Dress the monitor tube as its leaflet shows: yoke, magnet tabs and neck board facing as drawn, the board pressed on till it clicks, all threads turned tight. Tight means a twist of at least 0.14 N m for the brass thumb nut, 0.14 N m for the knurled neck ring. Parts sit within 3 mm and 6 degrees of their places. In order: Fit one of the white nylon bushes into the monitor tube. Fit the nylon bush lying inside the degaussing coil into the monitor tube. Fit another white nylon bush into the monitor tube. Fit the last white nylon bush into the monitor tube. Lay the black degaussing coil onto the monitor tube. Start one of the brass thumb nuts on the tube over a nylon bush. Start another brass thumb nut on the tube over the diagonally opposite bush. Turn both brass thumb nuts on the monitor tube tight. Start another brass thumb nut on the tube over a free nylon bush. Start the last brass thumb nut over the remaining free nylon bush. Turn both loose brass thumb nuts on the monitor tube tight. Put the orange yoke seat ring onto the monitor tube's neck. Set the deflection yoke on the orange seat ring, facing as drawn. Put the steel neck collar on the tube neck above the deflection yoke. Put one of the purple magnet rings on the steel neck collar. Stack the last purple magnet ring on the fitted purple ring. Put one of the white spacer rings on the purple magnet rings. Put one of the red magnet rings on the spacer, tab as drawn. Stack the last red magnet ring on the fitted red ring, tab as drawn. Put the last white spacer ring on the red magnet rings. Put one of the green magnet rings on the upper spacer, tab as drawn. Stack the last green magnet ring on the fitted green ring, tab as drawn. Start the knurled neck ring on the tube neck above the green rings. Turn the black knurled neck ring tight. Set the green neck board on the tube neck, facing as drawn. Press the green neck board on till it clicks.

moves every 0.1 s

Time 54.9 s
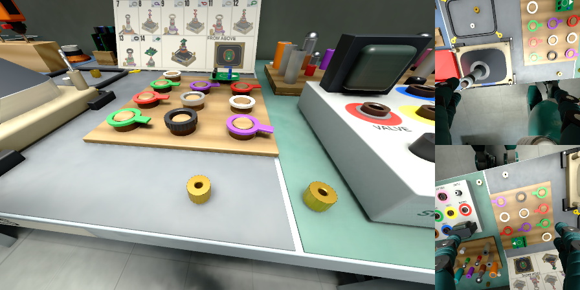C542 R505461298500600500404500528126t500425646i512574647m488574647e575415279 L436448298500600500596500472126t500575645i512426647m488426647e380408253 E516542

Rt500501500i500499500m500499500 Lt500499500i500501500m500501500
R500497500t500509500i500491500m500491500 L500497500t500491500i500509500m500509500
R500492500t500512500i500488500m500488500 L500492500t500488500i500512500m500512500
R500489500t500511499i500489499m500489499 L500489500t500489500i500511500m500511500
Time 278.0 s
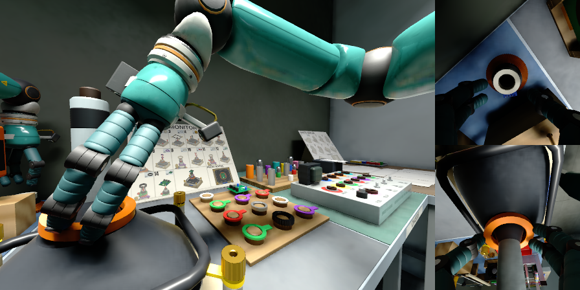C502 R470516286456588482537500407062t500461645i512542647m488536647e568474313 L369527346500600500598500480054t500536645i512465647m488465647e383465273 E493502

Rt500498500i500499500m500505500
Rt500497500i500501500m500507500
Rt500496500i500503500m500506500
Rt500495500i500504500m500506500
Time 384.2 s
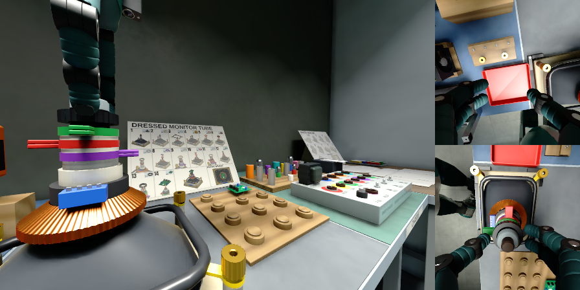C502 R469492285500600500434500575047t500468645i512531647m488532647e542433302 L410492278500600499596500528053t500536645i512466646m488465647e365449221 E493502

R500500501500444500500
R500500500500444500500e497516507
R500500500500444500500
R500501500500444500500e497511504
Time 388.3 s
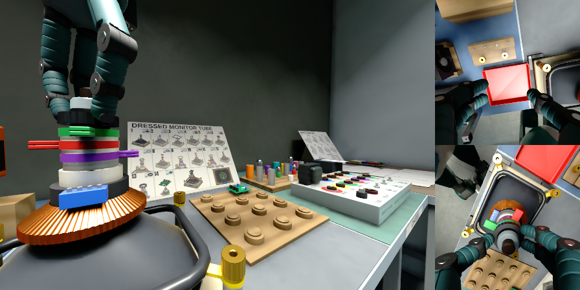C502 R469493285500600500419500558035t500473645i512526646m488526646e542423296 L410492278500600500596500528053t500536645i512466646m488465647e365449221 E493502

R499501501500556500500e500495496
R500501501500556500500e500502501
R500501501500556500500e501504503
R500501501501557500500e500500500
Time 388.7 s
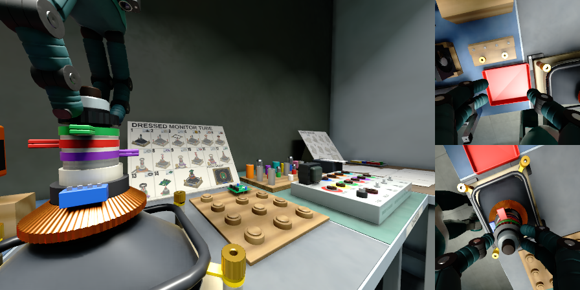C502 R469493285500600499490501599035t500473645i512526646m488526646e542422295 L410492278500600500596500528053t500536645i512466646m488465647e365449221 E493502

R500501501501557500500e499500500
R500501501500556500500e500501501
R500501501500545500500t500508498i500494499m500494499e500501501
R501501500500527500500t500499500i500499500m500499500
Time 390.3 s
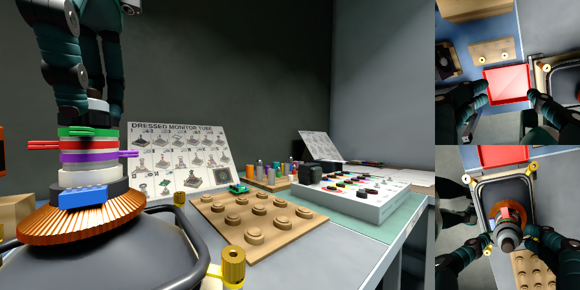C502 R469493285500600500452500588047t500467645i512531647m488531647e542432302 L410493278500600500596500528053t500536645i512466646m488465647e365449221 E493502

R500500501500444500500
R501500500500444500500
R500500500500444500500e498513506
R500501500500444499500
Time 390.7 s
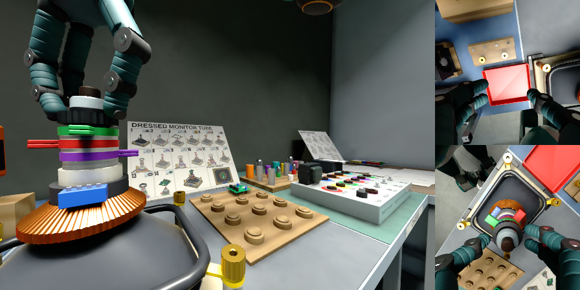C502 R469492285500600500402500522047t500467645i512531647m488531647e541438305 L410492278500600500596500528053t500536645i512466646m488465647e365449221 E493502

R500501501501444500500
R500500500500444500500
R500500500500444500500e497510503
R500500501500444500500
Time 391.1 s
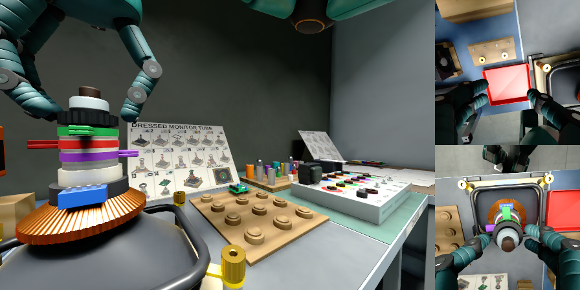C502 R469493285500600500419500442047t500467645i512531647m488531647e540444307 L410492278500600500596500528053t500536645i512466646m488465647e365449221 E493502

R500500501500444500500
R499500500500444500500
R500500500501444500500e500500500
R500500500501444500500e501496499
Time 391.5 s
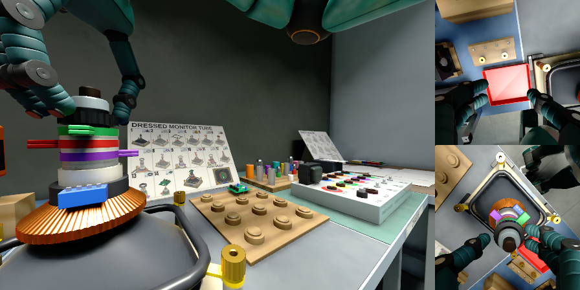C502 R469492286500600500489500401047t500467645i512531647m488531647e539448308 L410492278500600500596500528053t500536645i512466646m488465647e365449221 E493502

R500500500500444499500e499501500
R499501499500444499500e498499499
R499500499500444500500e500500500
R500500500500444500500e501499500
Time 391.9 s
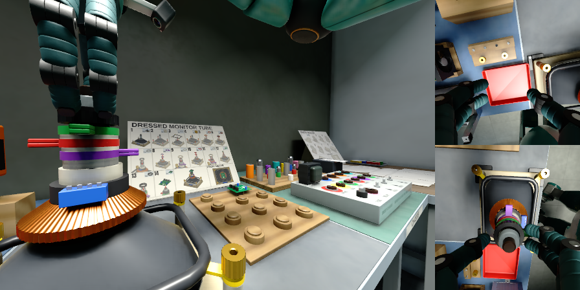C502 R469492285500600500567500426047t500467645i512531647m488531647e539448308 L410492278500600500596500528053t500536645i512466646m488465647e365449221 E493502

R500502500500444500500e501499500
R500501500500454500500t500505500i500495500m500495500
R500501500500473500500
R500500500500488500500t500505500i500495500m500495500
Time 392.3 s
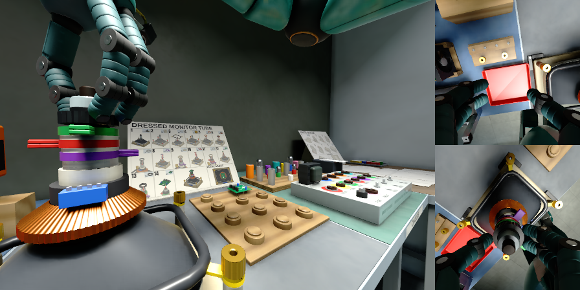C502 R469493285500600500596500472039t500471645i512528646m488528647e538449308 L410492278500600500596500528053t500536645i512466646m488465647e365449221 E493502

R500500500t500502500i500499500m500499500
Rt500505499i500497499m500496499
Rt500511497i500492498m500491498
Rt500515495i500489497m500488497
R500500500500513500500e503494499
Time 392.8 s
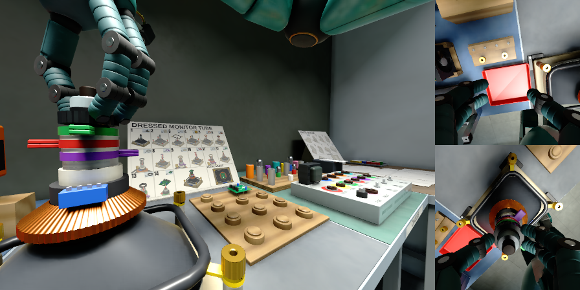C502 R469493285500600500596500472035t500474645i512526646m488527647e538449308 L410492278500600500596500528053t500536645i512466646m488465647e365449221 E493502

R500500500500535500500t500515496i500489498m500487497
R500500500500550500500t500509498i500492499m500490498
R500500500500555500500e503486496
R500500500500556500500t500510497i500492498
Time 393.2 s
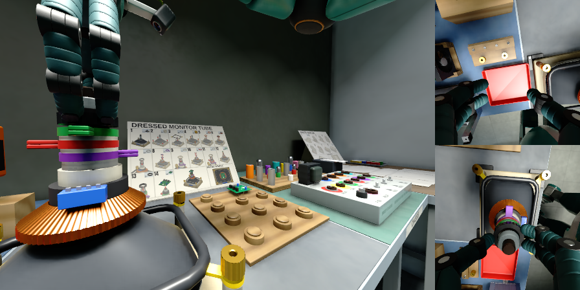C502 R469493285500600500552500415036t500474645i512526647m488527647e540445307 L410492278500600500596500528053t500536645i512466646m488465647e365449221 E493502

R500501500500556500500t500512496i500490497m500488497
R499501500500556500500t500511497i500492497m500490497e503486495
R499500500500557500500t500512496i500491497m500489497
R499500500500557501500t500514496i500490497m500488497
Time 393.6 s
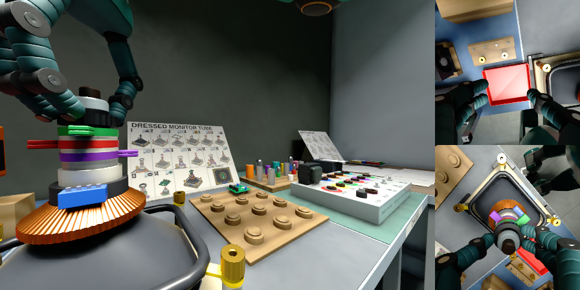C502 R469493285500600500471500404035t500474645i512525646m488527646e541439305 L410492278500600500596500528053t500536645i512466646m488465647e365449221 E493502

R499501500500556501500i500489498m500487497e503484493
R499501500500556500500
R499500500500556500500
R499500501500556500500e501485492
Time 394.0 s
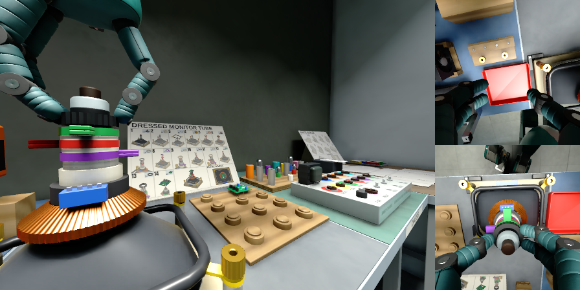C502 R470493285500600500409500458035t500474645i512525646m488526647e542432302 L410492278500600500596500528053t500536645i512466646m488465647e365449221 E493502

R499501501500556501500
R499501501500557501500e501483490
R499501501500557500500
R499501501500556500500e499482487
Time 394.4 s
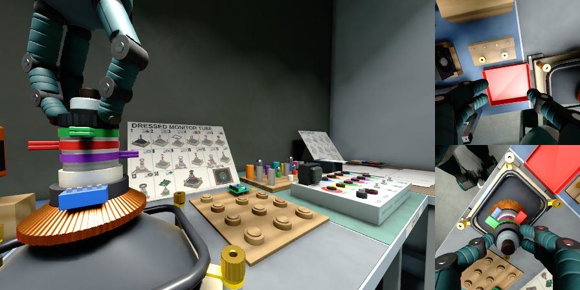C502 R469493285500600500408500540035t500473645i512524646m488526647e542425297 L410493278500600500596500528053t500536645i512466646m488465647e365449221 E493502

R499501501500556500500e500489492
R500501501500556500500e500496497
R500502501500557500500e500500500
R500503501500549500500t500511497i500494498m500491497e500502501
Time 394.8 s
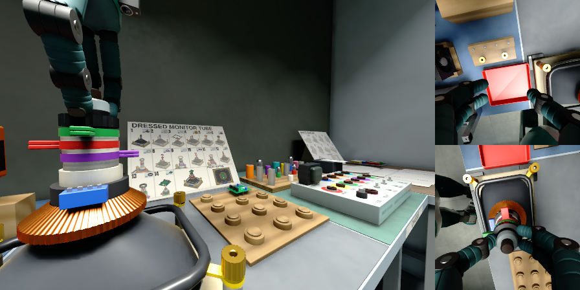C502 R469492285500600500467500595025t500479644i512520645m488522645e542422295 L410492278500600500596500528053t500536645i512466646m488465647e365449221 E493502

R501505500500533500500t500505499m500494499e500506504
R501505499500522500500t500506499i500496499e499505503
R499500501500493500500e499498498
hold
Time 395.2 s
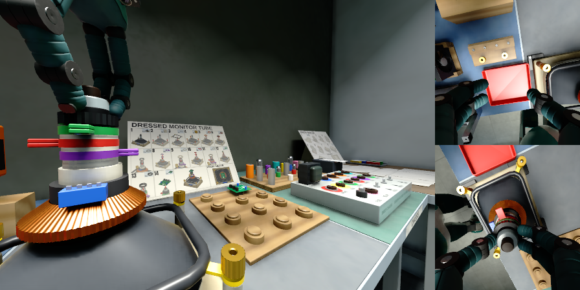C502 R469492285499600500479500598026t500478644i512521645m488522646e542422295 L410492278500600500596500528053t500536645i512466646m488465647e365449221 E493502

Ri500494499
Ri500496499m500495499
hold
Rt500504499i500498499m500497499
Rt500501500i500499500m500499500
Rt500499500i500501500m500501500
Rt500497500i500503500m500503500
Rt500496500i500505500m500505500
Rt500493500i500508500m500507500
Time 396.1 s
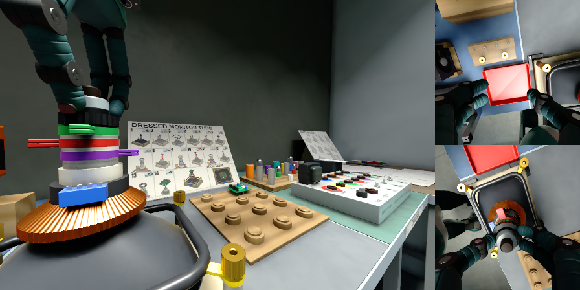C502 R469492285499600500478500598031t500476644i512523646m488524646e542421295 L410492278500600500596500528053t500536645i512466646m488465647e365449221 E493502

Rt500489501i500509501m500509501
Rt500488501i500508501m500507500
Rt500494501
Rt500499500m500502500
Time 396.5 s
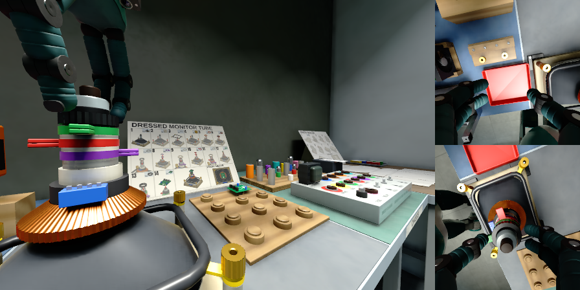C502 R469492285500600500478500597051t500464645i512532647m488533646e542422295 L410492278500600500596500528053t500536645i512466646m488465647e365449221 E493502

hold
hold
R500492500t500505500i500496500m500496500e501502502
R503483501500499500500t500509500i500492500m500491500e504505505
R514483510500492500500t500512500i500488500m500488500
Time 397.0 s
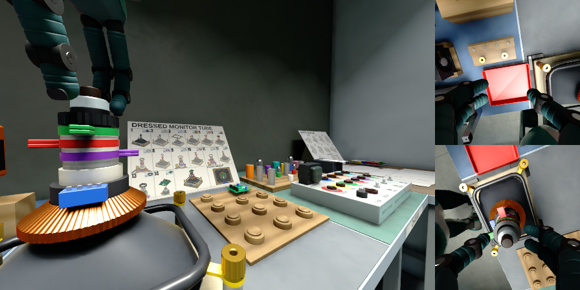C502 R469488285500600500477500597044t500469645i512529647m488530647e543423296 L410492278500600500596500528053t500536645i512466646m488465647e365449221 E493502

R525489521500483500500t500512500i500488500m500488500
R531500535500476500500t500502500i500498500m500498500
R532511545500472499500t500507498i500494498m500494498
R530518550500470499500t500501500i500498500m500499500e529525515
